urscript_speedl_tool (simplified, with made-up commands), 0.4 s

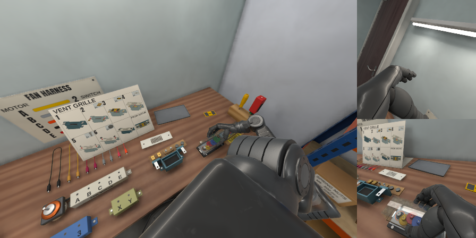R 199 566 368, -54 75 -40, -61 -1 79, 50, tips 16 14 124, 21 79 125, 4 78 125, -12 77 122, -27 75 109. L -508 48 50, -33 28 90, 91 33 24, 96, tips 15 12 123, 21 -106 124, 4 -106 125, -13 -107 122, -28 -104 102. Base. Head -42 47. Camera 640, 0 74 68, 100 -1 0

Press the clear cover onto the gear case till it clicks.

right: speedl(in_tool([-0.017, 0.002, 0.014, 0.00, 0.01, 0.01]), a=5)
right: rq_move(161)
right: set_thumb([0.000, 0.000, 0.000])
right: set_index([0.000, 0.000, 0.000])
right: set_middle([0.000, 0.000, 0.000])
right: set_ring([0.000, 0.000, 0.000])
right: set_little([0.000, 0.000, 0.000])
left: speedl(in_tool([0.000, 0.000, 0.000, 0.00, 0.00, 0.00]), a=5)
left: rq_move(0)
left: set_thumb([0.000, 0.000, 0.000])
left: set_index([0.000, 0.000, 0.000])
left: set_middle([0.000, 0.000, 0.000])
left: set_ring([0.000, 0.000, 0.000])
left: set_little([0.000, 0.000, 0.000])
set_base([0.000, 0.000, 0.000])
set_head([0.00, 0.00])
